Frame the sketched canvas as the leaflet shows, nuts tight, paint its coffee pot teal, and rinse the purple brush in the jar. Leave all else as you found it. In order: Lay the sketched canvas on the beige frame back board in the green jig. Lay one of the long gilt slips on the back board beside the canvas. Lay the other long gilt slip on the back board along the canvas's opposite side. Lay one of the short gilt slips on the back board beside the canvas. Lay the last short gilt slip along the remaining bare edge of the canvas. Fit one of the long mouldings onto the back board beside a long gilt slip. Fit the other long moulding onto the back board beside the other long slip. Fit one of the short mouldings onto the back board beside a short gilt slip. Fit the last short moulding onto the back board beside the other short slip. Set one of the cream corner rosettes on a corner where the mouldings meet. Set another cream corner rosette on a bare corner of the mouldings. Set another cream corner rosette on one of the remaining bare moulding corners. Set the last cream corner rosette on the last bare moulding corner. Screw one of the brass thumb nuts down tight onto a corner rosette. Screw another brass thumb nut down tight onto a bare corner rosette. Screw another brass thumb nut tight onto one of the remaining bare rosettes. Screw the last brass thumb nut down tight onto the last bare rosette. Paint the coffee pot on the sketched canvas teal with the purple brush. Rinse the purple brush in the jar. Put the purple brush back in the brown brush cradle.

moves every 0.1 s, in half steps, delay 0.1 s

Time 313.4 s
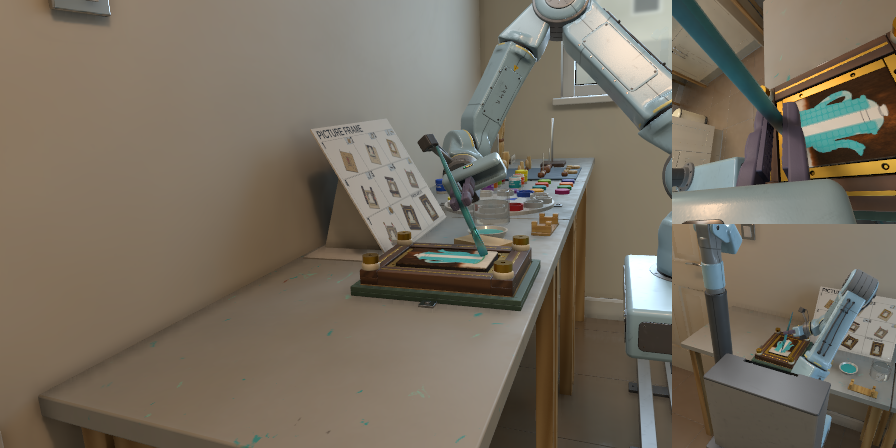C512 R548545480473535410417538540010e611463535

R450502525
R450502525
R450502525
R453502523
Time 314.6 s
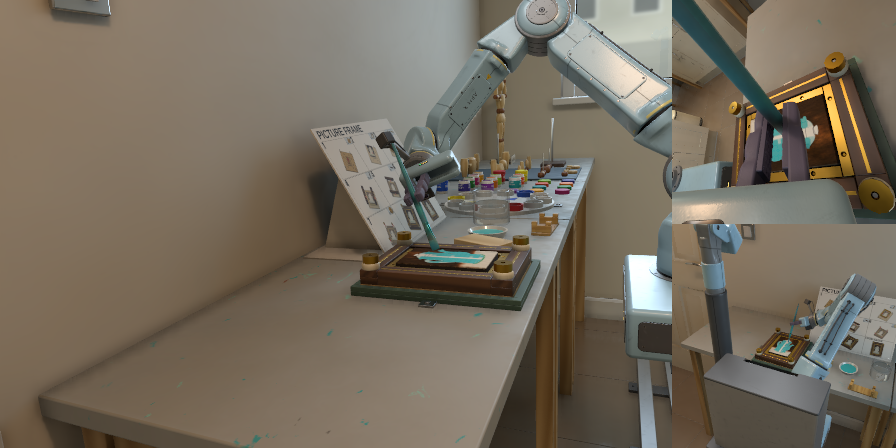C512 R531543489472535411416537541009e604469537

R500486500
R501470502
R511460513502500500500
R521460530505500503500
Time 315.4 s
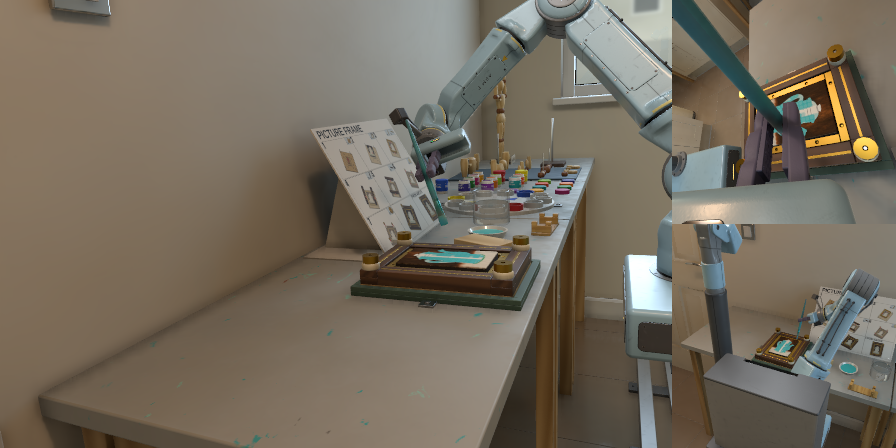C512 R539534500471540413415531542009e615461536

R563498584514498510500
R562498582514498510500e556490514
R560500581514498510500
R562498582514498510500
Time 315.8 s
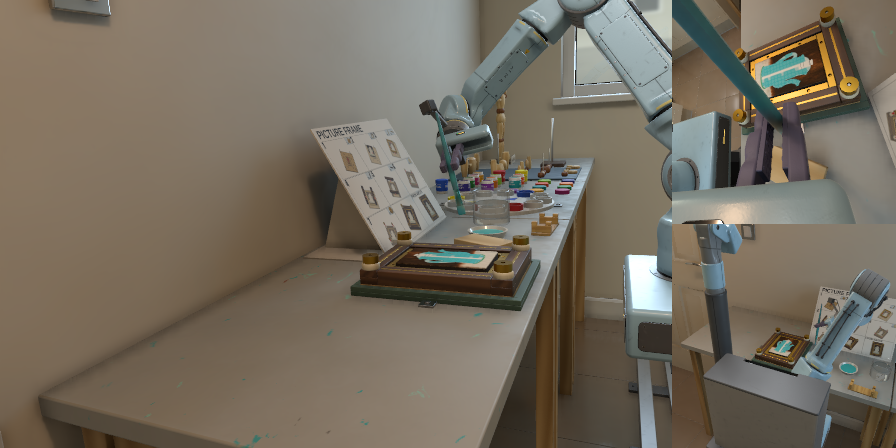C512 R553534518469546417412519544009e627458538

R562498582514498510500
R562498582514498510500
R558500579512498509500
R557504576512498509500
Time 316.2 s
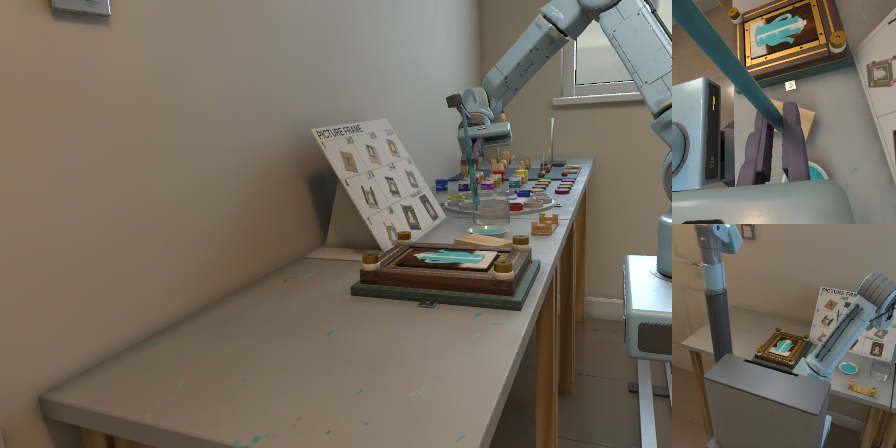C512 R566533536466552422411508544009e638456540

R542524556509498506500
R525540533505500503500e515520531
R509542515
R503532505502500500500
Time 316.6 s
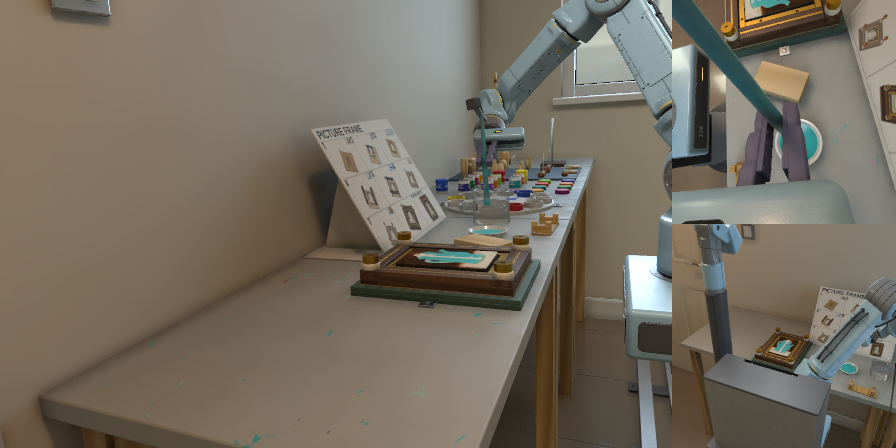C512 R576538548464556425410500544009e643459545

R498518500
hold
hold
hold
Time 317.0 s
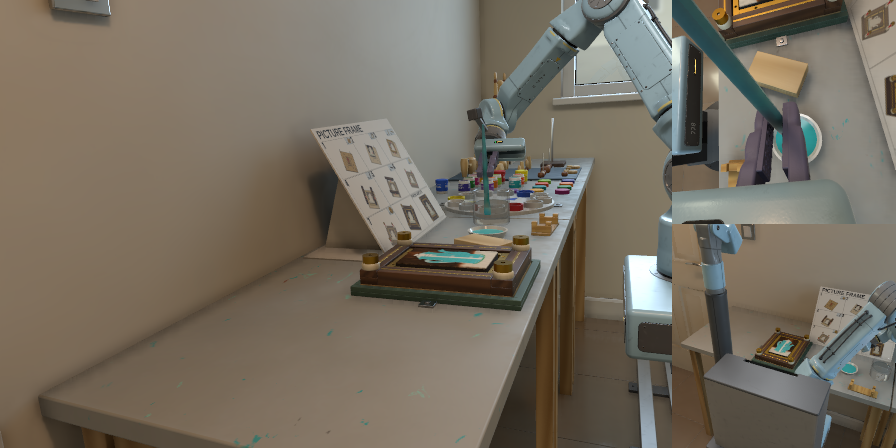C512 R576542549464556426410500544009e643461548

R500508500498500501500
R501518502495500503500
R503530505491500502500
R503538505491500504500
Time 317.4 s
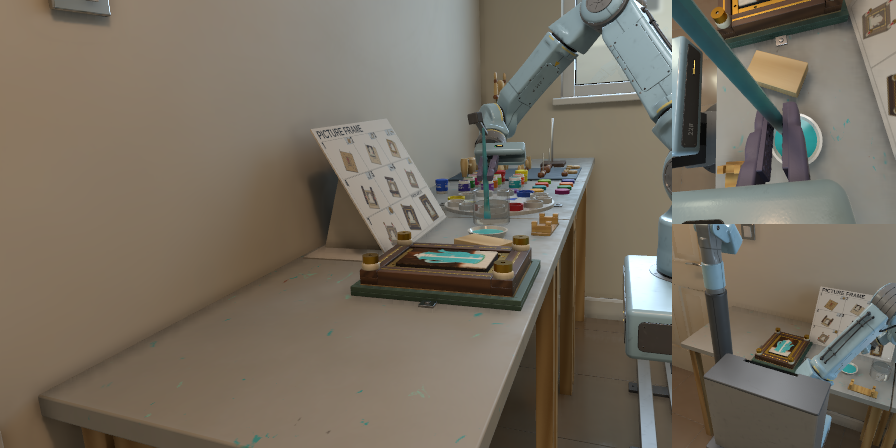C512 R576545549463554424410500544009e643462550

R501536502493500502500
R501526502496502501500
R500516500
R502510500500500500500
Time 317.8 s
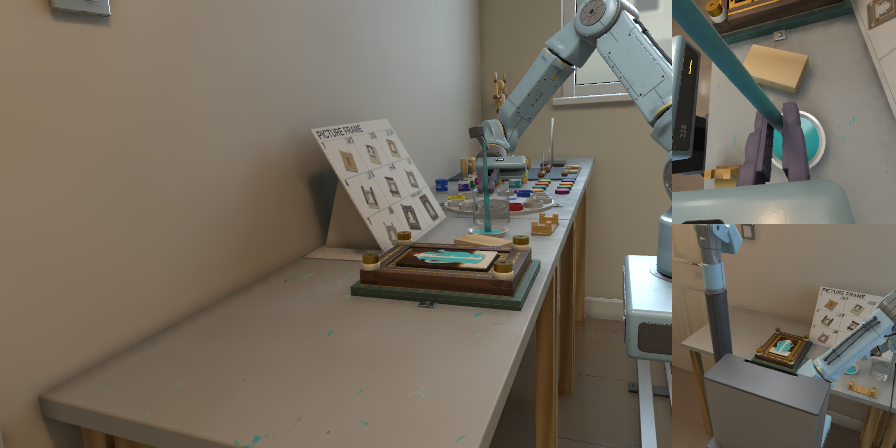C512 R577551550462549422410501544010e643468556

hold
hold
R500498500
R500486500
R500462500
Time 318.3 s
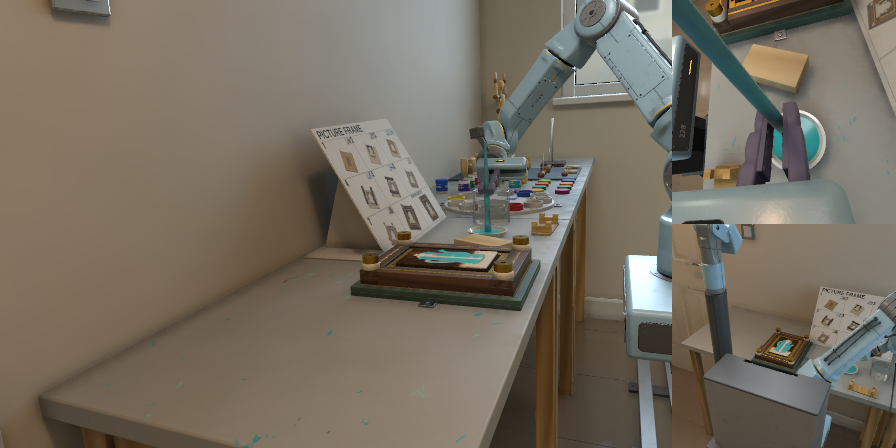C512 R577551550462549422410500544009e643468556

R500442500
R499434496
R497436489
R493452469e509470463
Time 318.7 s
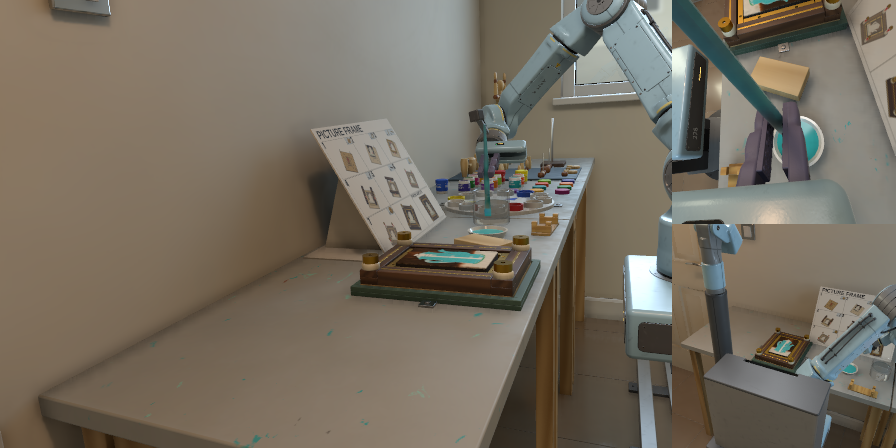C512 R577540549462550422410501544009e644462550

R490466448502500499500e503468457
R486484424504500499500
R482496409504500499500
R481502402505500497500
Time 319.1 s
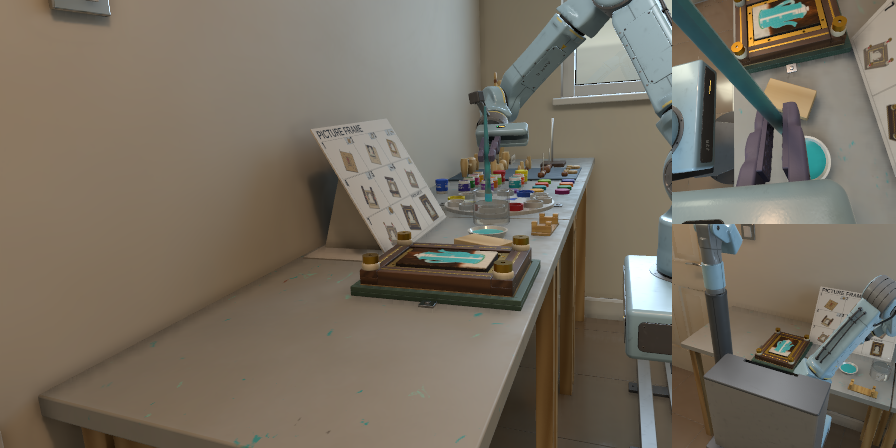C512 R575533538462551423410500544009e644455540

R482500401505500497500
R482500399505500497500
R482500401505500497500
R483502403
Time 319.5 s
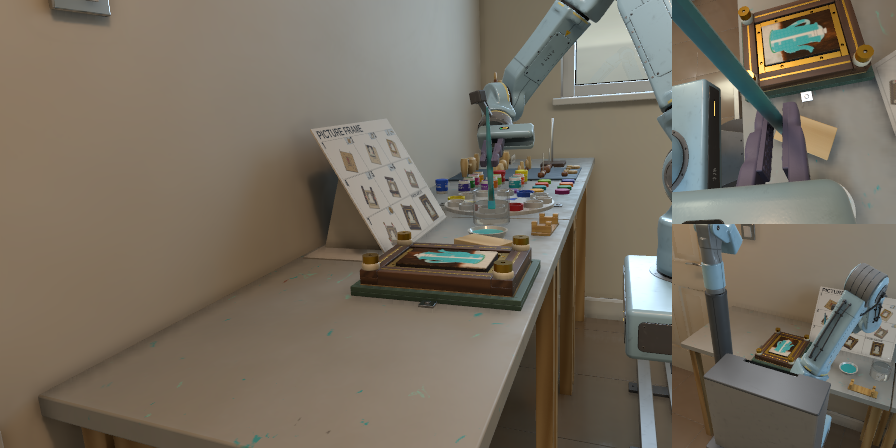C512 R570533517463555425410500544009e640448527

R482502401504498499500e489484452
R483500403505498497500e491484454
R483500403505500497500
R481500402505500497500
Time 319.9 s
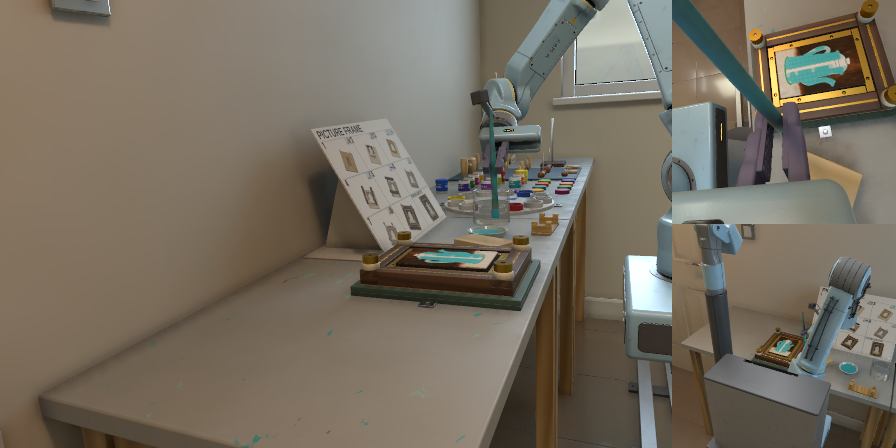C512 R566533495465558427410500544009e638444516

R483500405
R482502407502500499500
R485504414
R488504435502500500500
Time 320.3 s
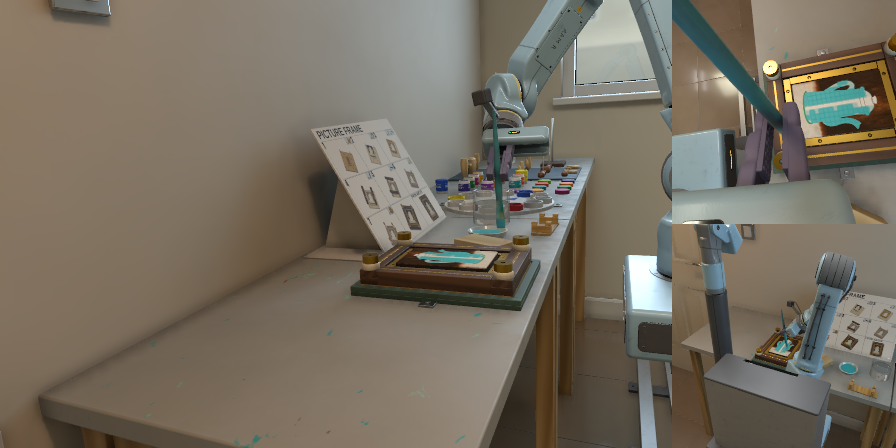C512 R562534474466561428410501544009e634442507

R492502459
R497500481
hold
R500500500
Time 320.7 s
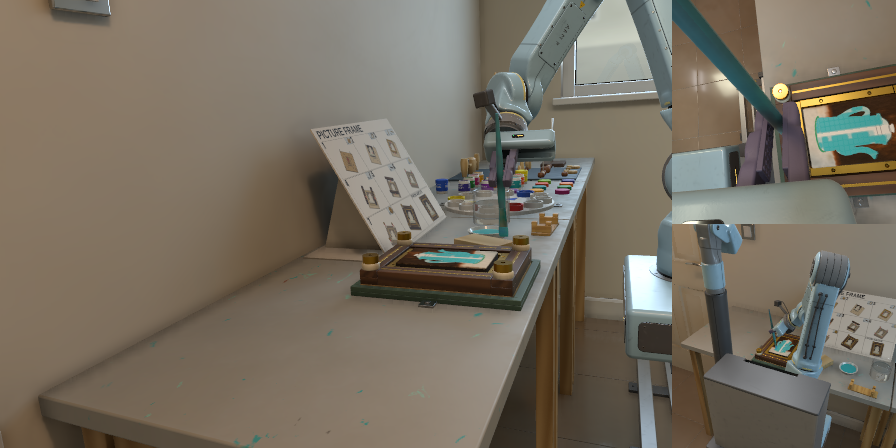C512 R560534464466562429410500544009e632442504

hold
hold
hold
R497502505497500497500
R492504515491502496500
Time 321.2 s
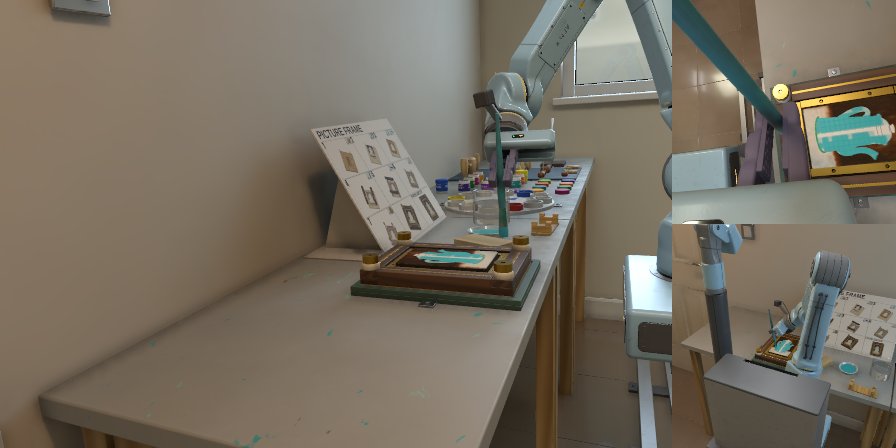C512 R560534464466561429410500544009e632442504

R485508527482504491500
R478510538472504487500e463534581
R468514552463504482500
R466516560460504480500
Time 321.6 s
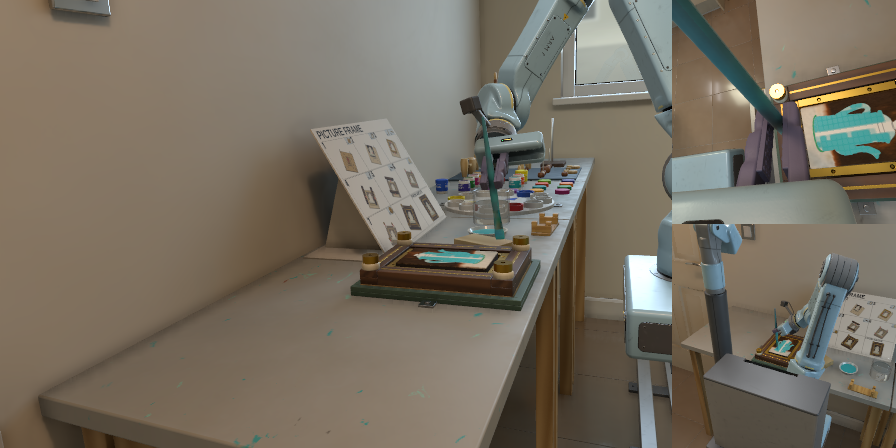C512 R557536469468554422411512545009e627446515

R470520554463504482500
R474524545469504486500
R483526527482504491500
R494524509
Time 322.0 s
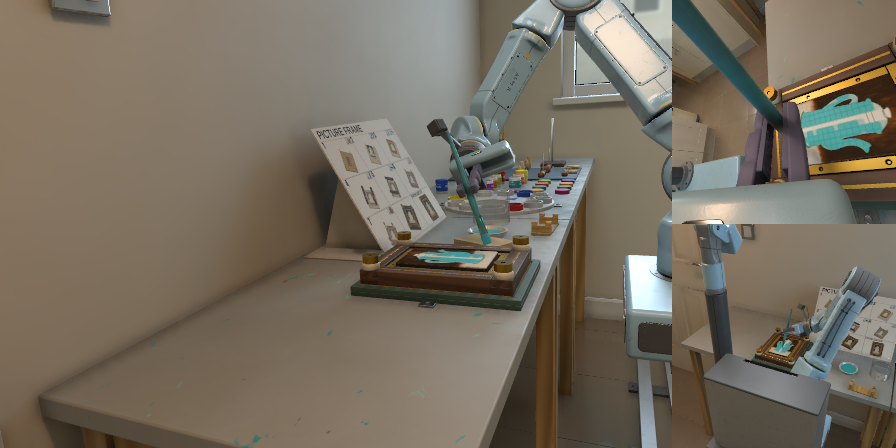C512 R551540481471535411416535541009e617460535

R500520500
R500518502500500500500
R493510504
R484506506
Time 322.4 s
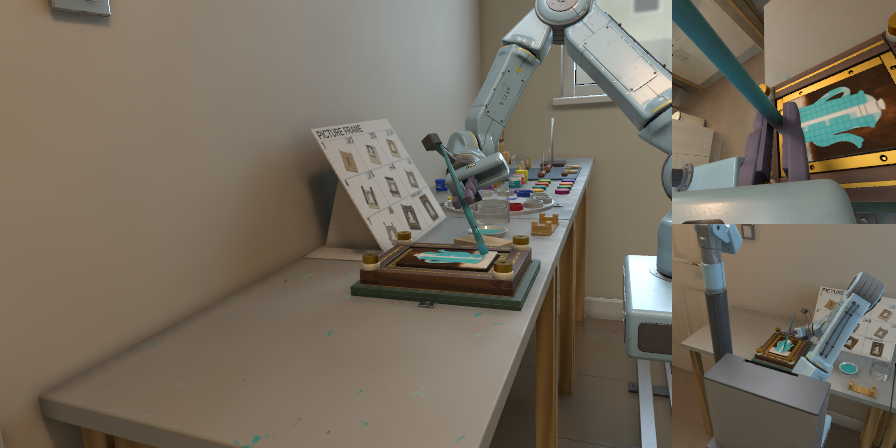C512 R550545482471532410417538541009e614464539

R467504514
R455502522
R451502523
R450502525
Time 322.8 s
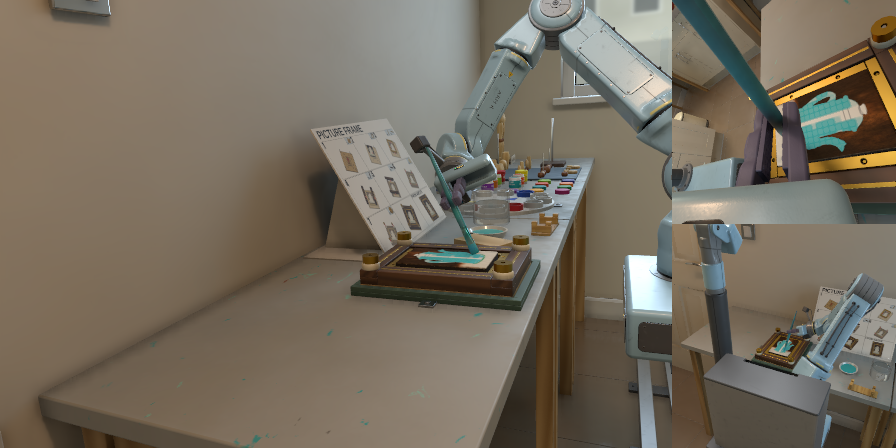C512 R544545485472532410417539540010e611467540

R450502525e481522512
R451502523
R451502523
R451502523
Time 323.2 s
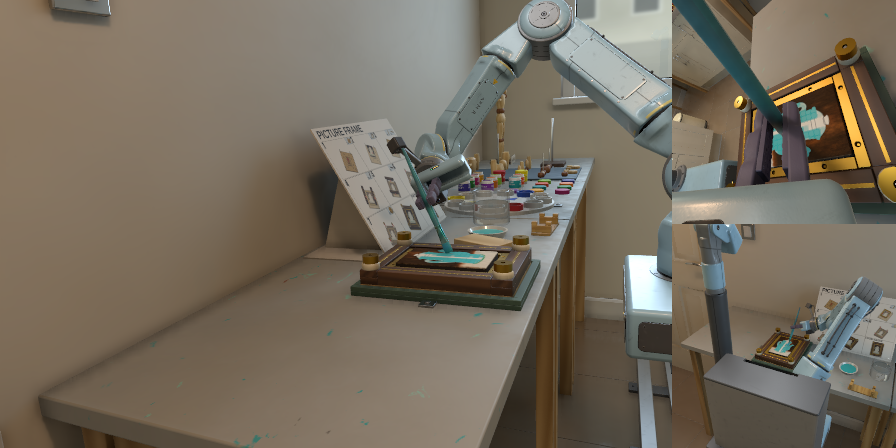C512 R534545490472532410417539540010e606471542

R462502519
R474502512
R486496507
R496490501
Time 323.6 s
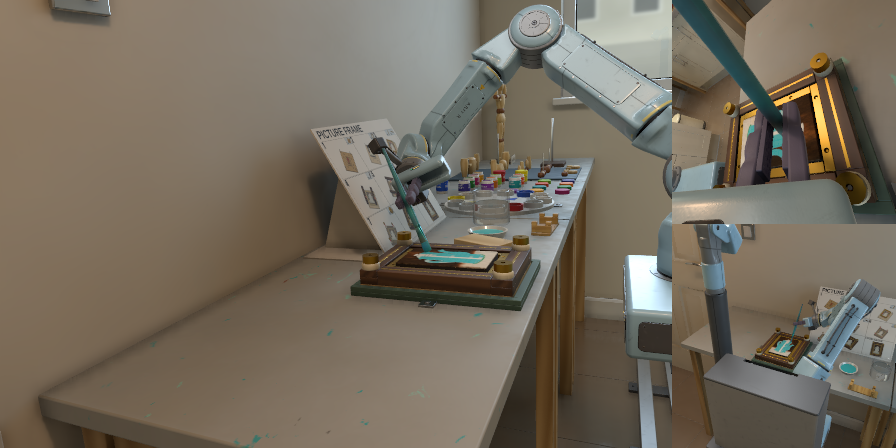C512 R527545493472532410417539540010e602474542

R527488482
R557494463
R573498455
R574500453
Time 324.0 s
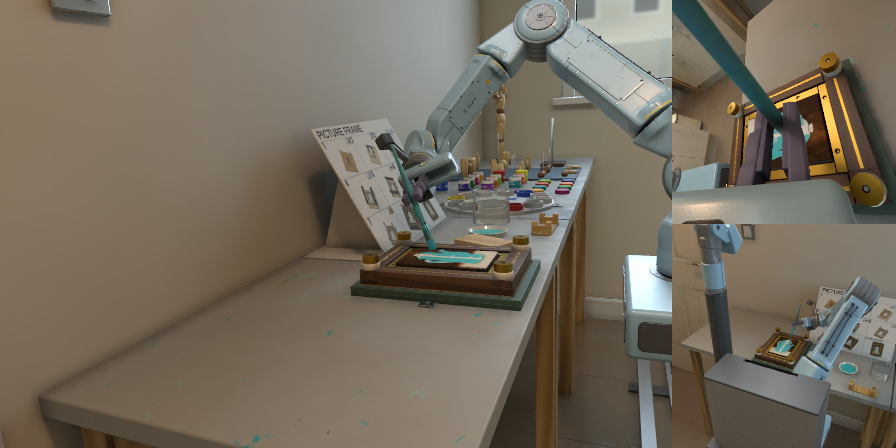C512 R532543490471533410417537541009e605470541

R571500454e533474492
R566502459
R541508475
R513514491
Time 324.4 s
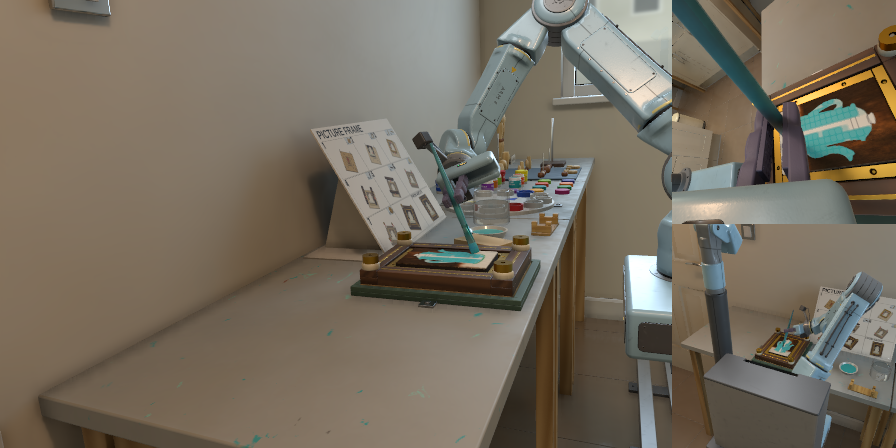C512 R547543480470533410417537541009e613464538

R491510504
R481506510
R465504518
R450504525
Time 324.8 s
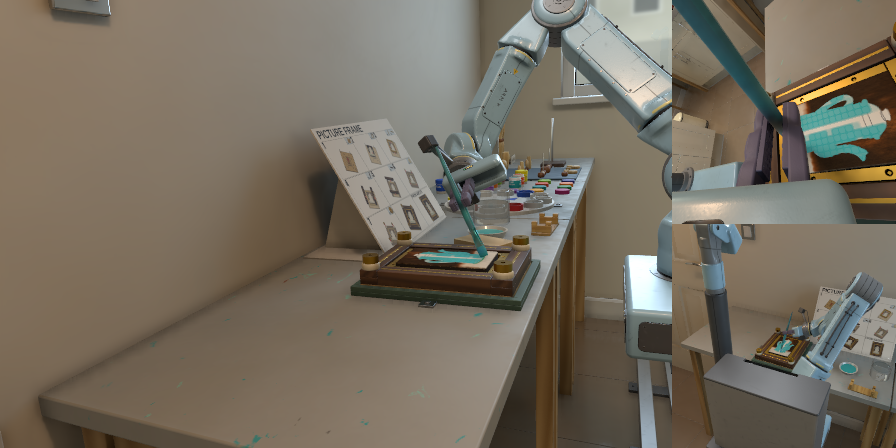C512 R548545479472532410417539540010e612465539

R444502527
R441502528
R444502527
R444504527
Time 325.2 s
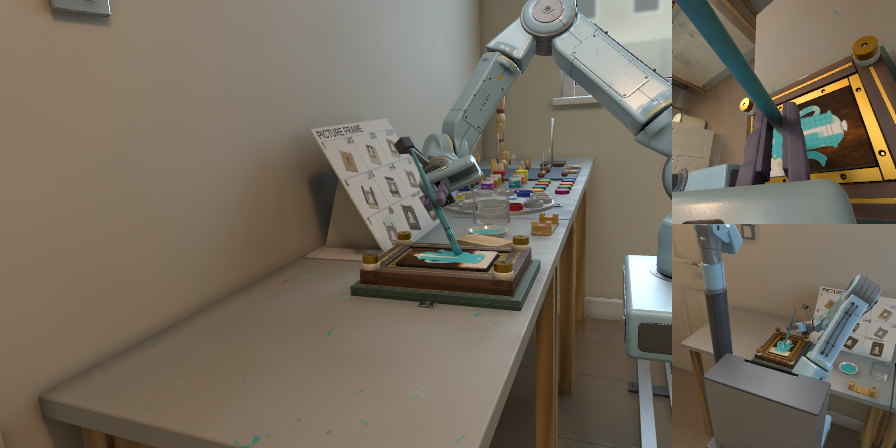C512 R537545485472532410417539540010e607469540

R444504527
R446502527
R457502522
R472502514
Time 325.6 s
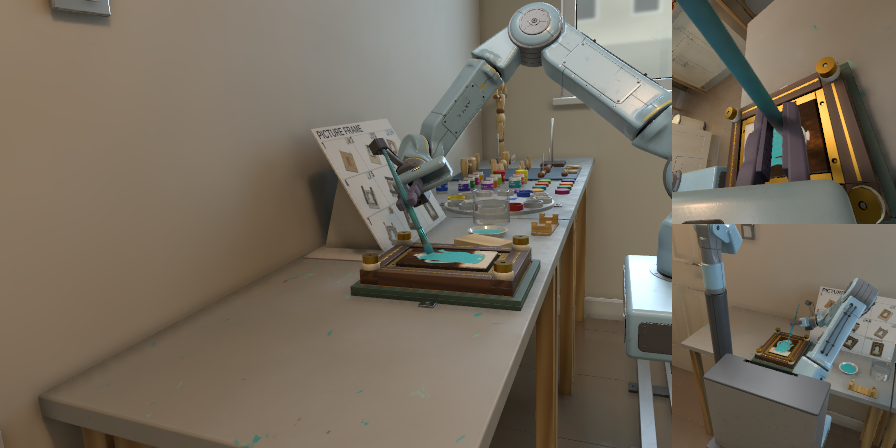C512 R526545490472532410417539540010e601474540

R483496508
R498490501
R530490481e523480500
R561496462
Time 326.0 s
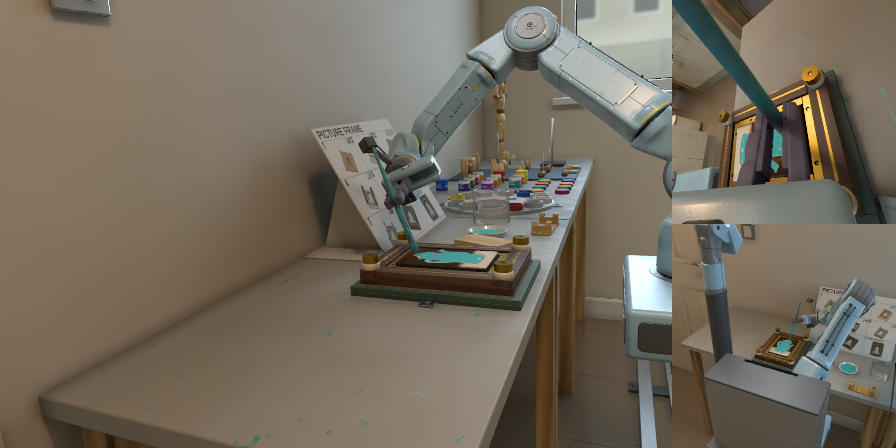C512 R522544492471533410417538541009e600475540

R578498454
R578500452
R580500452
R573502457
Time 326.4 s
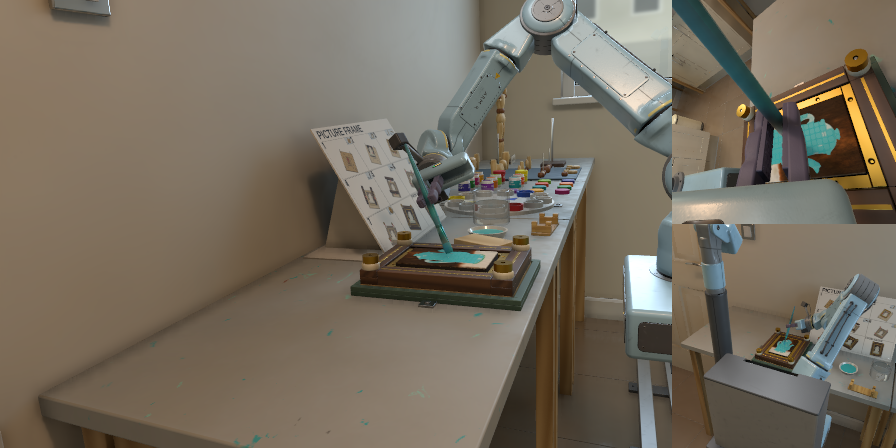C512 R538543482471533410417537541009e607467538

R544508472
R513514491
R493510504
R481506510
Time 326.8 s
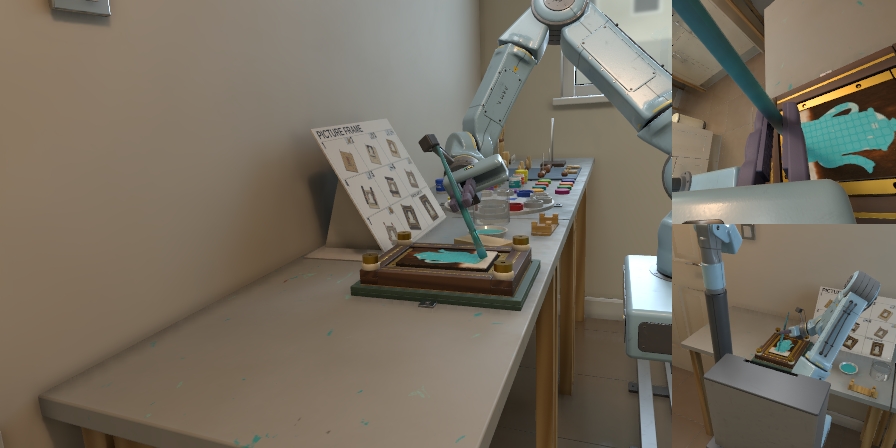C512 R548545476471533410417538541010e611464537

R465504516
R453504523
R448504526e481522512
R446504526
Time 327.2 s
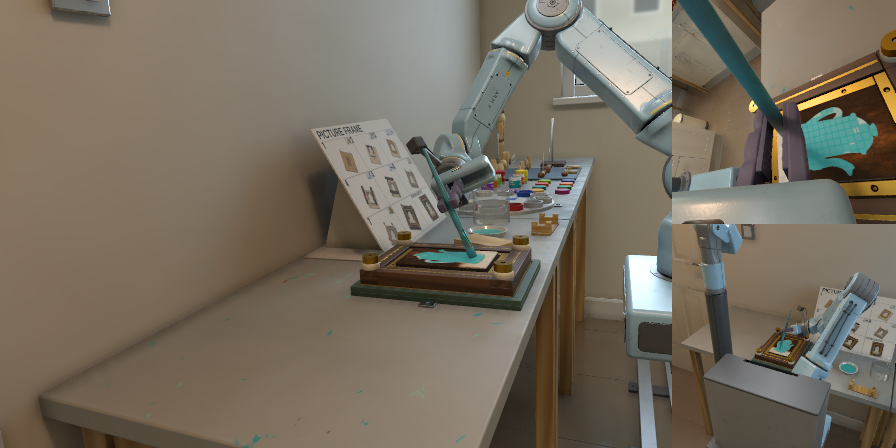C512 R542545479472532410417539540010e608467538

R446502526
R448502526
R448504528
R450504527
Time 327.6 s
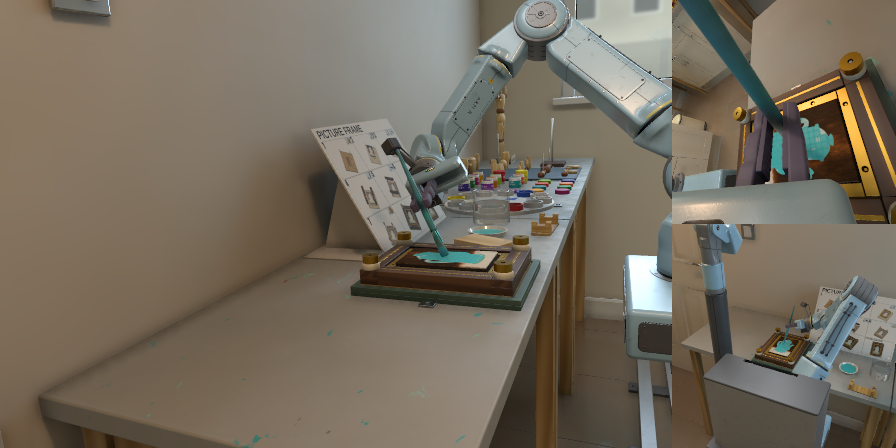C512 R531545484472532410417539540010e603471539

R460504519
R472502514
R483496508
R494490499
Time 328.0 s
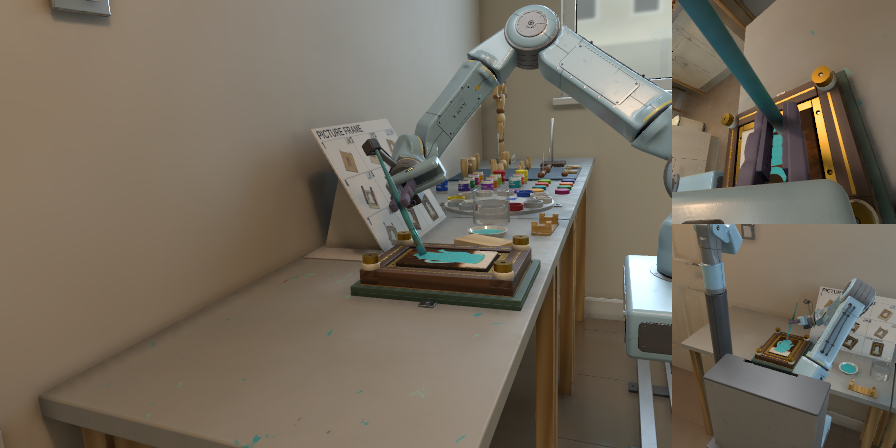C512 R523545488472532410417539540010e599475540

R516490471
R534496447
R527500457
hold
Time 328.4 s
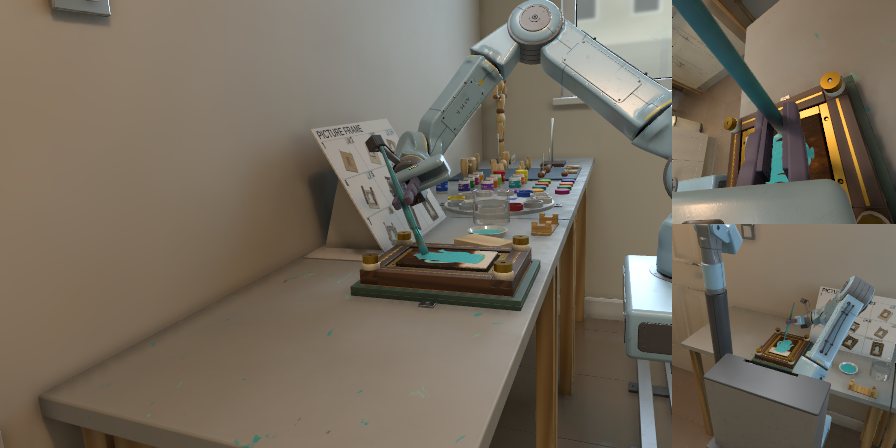C512 R526543482471533410417537541009e600471537

R500500500
hold
hold
hold
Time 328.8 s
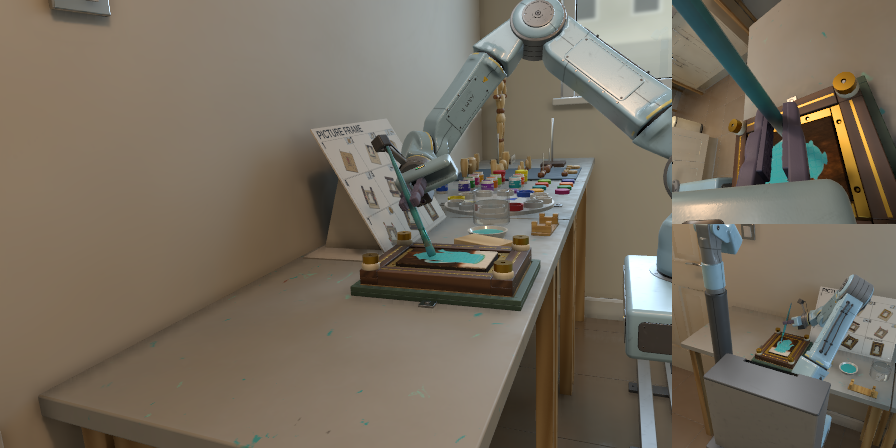C512 R527543480471533410417537541009e601471536

R500508500
R500514500
R495512503
R490506506500500500500
R486506507
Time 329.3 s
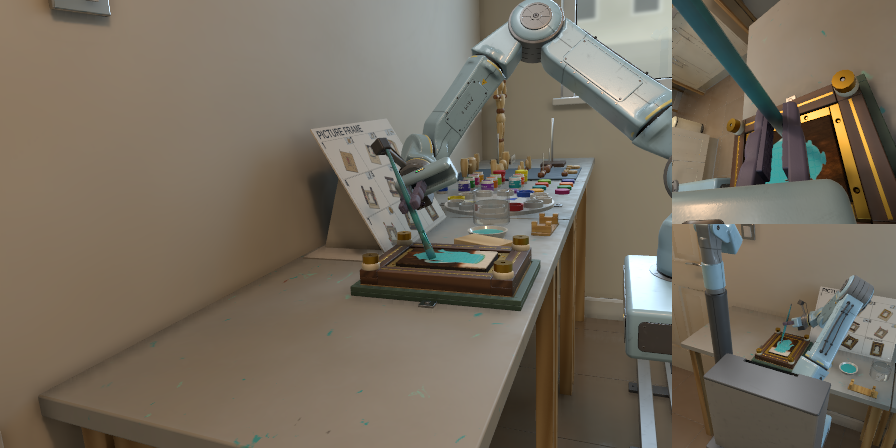C512 R527545480471532410417538540010e600472537

R486504507
R488496505
R498490501
R530490481e521482499
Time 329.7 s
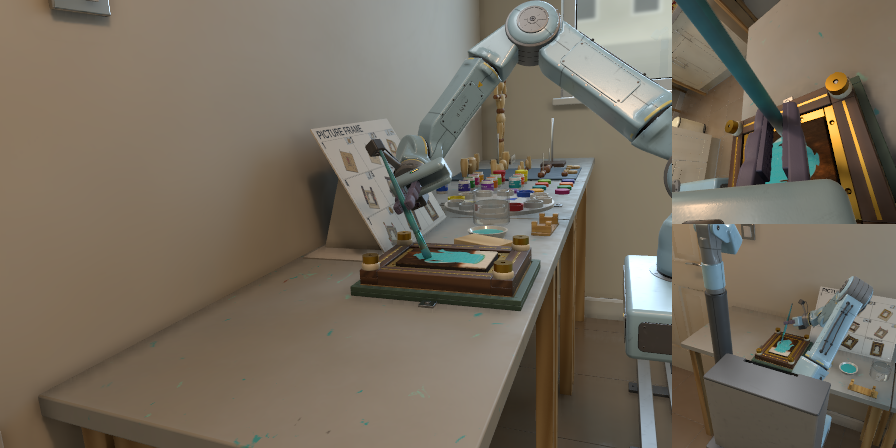C512 R525545481471532410417539540010e599473537

R555496462
R543506470
R515512489
R493510504
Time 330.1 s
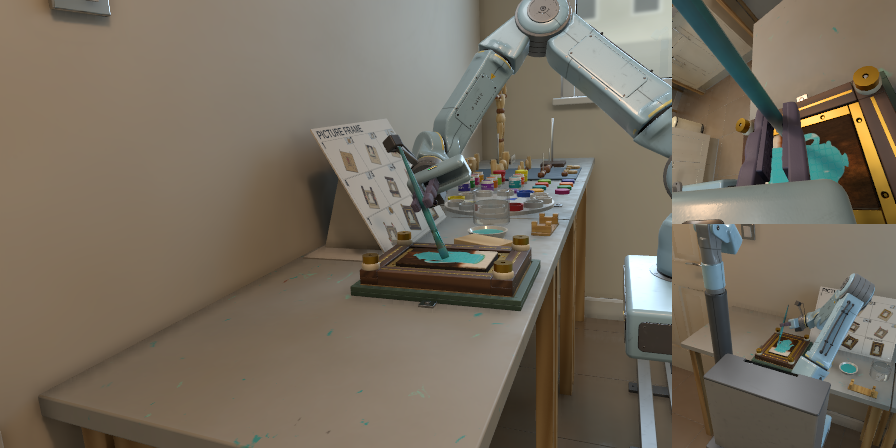C512 R533544476471533410417537541009e603469536

R483506508
R474504514
R466504518
R469504515
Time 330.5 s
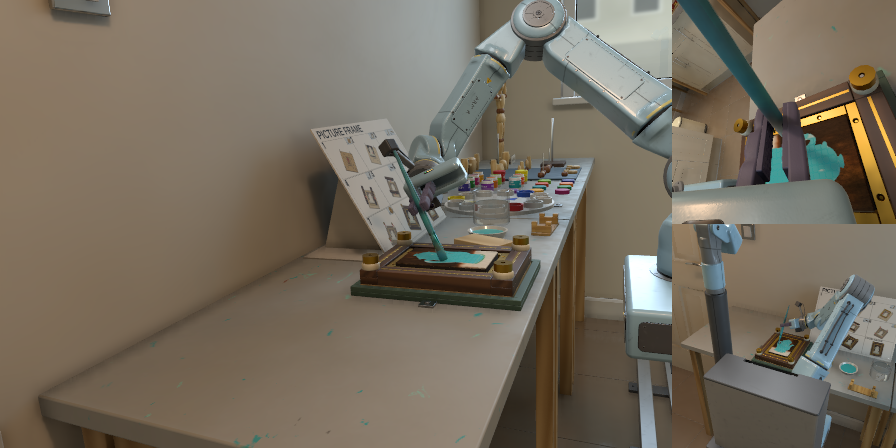C512 R530545477472532410417539540010e601471537

R476502513
R483494508
R491488504
hold
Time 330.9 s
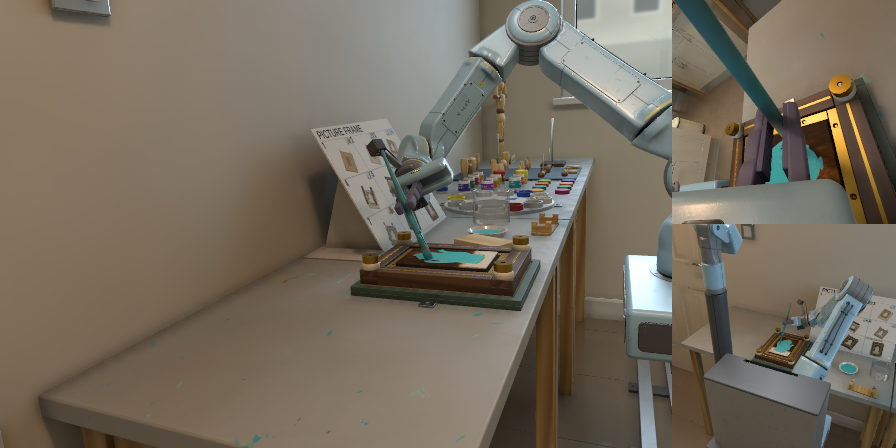C512 R525545480471532410417538540010e599473537

R500496500
hold
hold
R500486500
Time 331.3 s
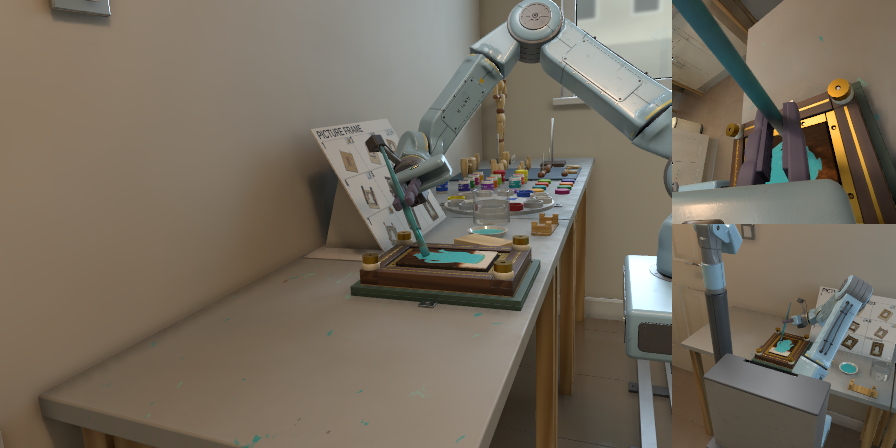C512 R525543480471533410417538541009e599472536

R504472499502500500500
R523468489509498504500
R547472479516498508500
R572480467524498512500
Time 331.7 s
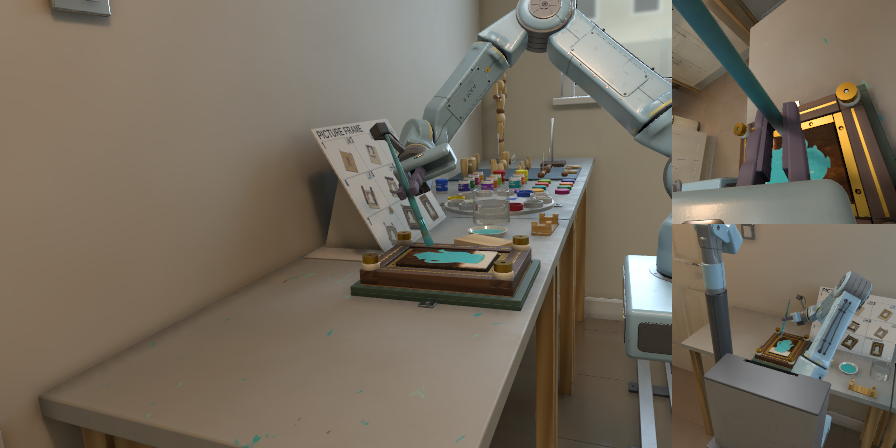C512 R528538478471536411416534542009e602467533

R586490462530496514500e570432445
R590494461531494514500e573434438
R590496461533496515500e577436425
R581496465530496514500
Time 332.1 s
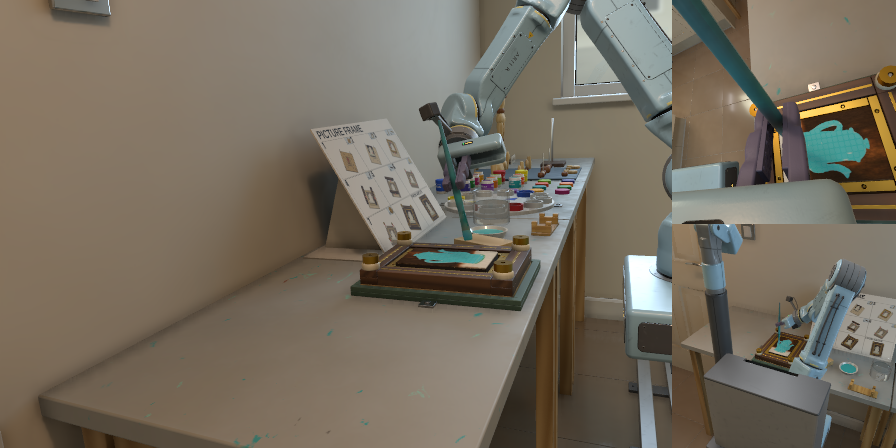C512 R547535470468551420412515545009e617452522

R568496470524496510500
R544496480515498506500
R526498488509498504500
R512500495
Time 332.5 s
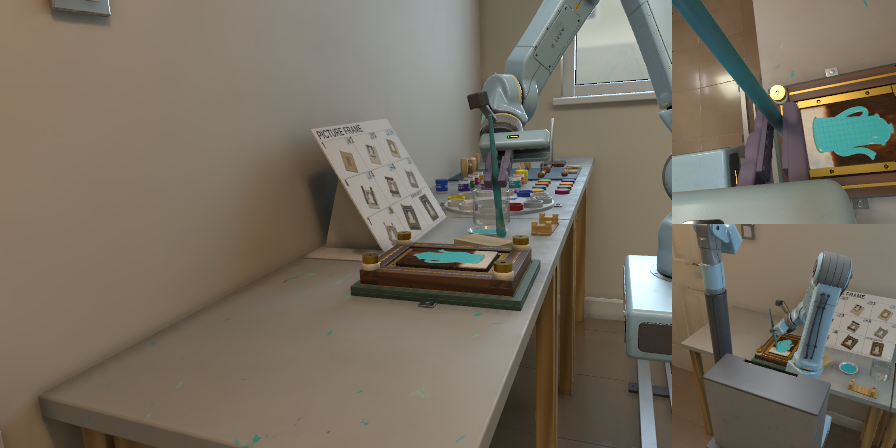C512 R559534465466561429410502544009e631443506

hold
R500500500
hold
hold
R500482502
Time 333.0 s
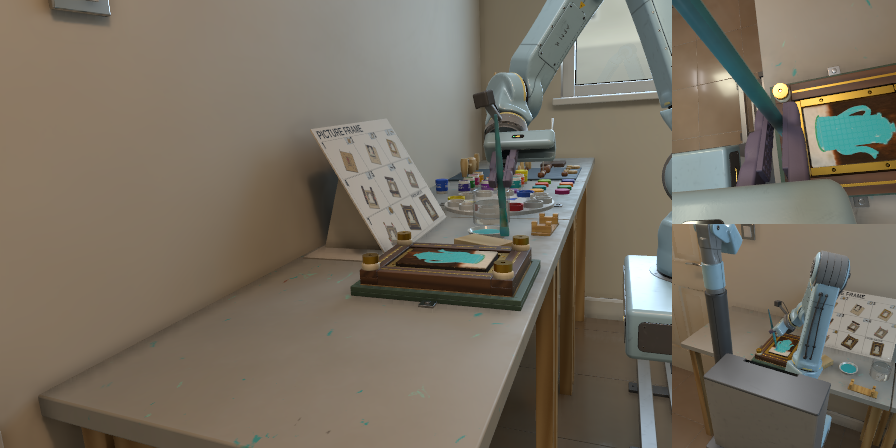C512 R560534464466562429410500544009e632442504

R502466507
R508468533
R512478565
R518488591500500500500
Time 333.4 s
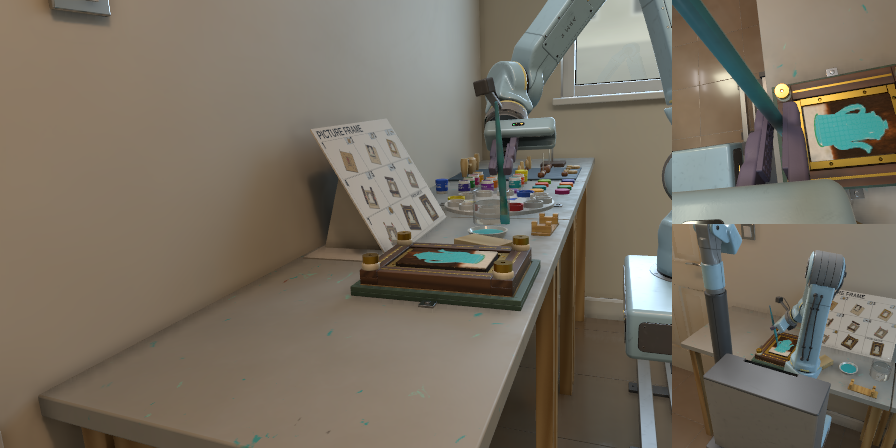C512 R561529467466562429410500544009e637440500

R521498598
R520502602
R521502604502500499500
R522500602
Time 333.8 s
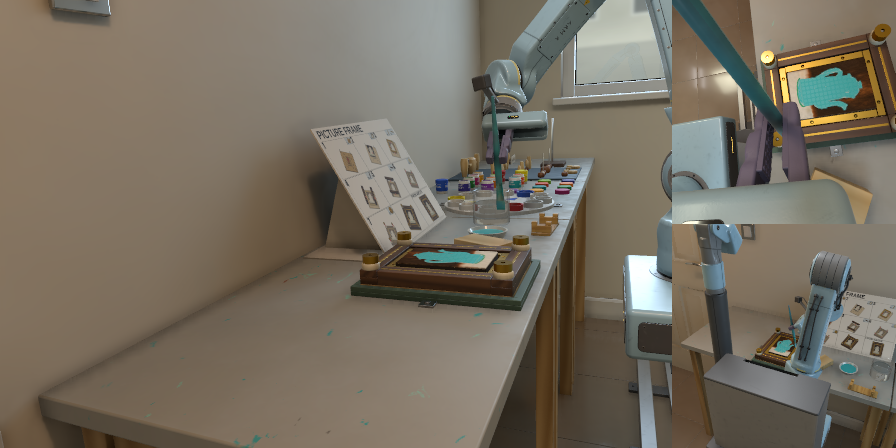C512 R565528488465562429410500544009e639441504

R521502604
R521502604e509514556
R521502604502500500500e512516559
R522500602
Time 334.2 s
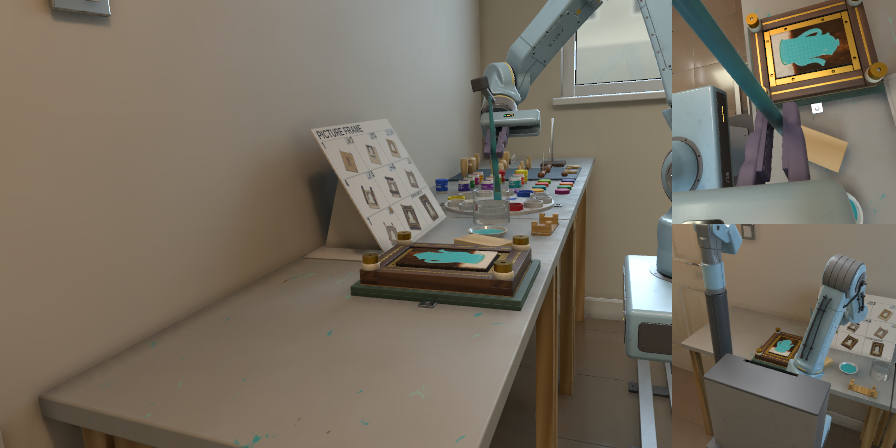C512 R571528511466563430410501544009e641443514

R521500604
R521502604
R522502600
R522500602502500499500
